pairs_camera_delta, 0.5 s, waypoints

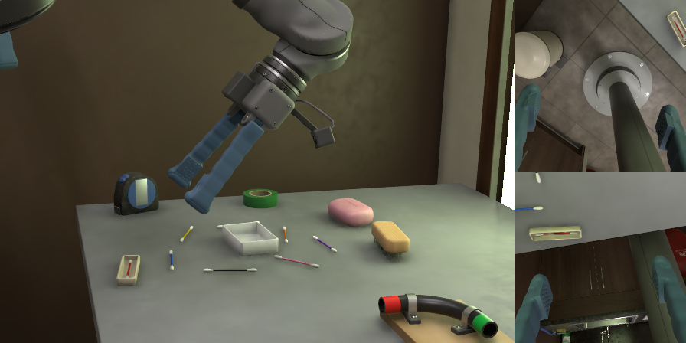R -84 18 1026, -64 77 1, 26 23 -94, 108. L -373 -154 1081, -1 97 24, 74 17 -65, 124. Camera 405, 1 -97 -24

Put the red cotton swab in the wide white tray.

R: position x=-89 y=+70 z=+69 rotation rx=-2.1 ry=+7.7 rz=+16.1 | L: position x=+0 y=+0 z=+0
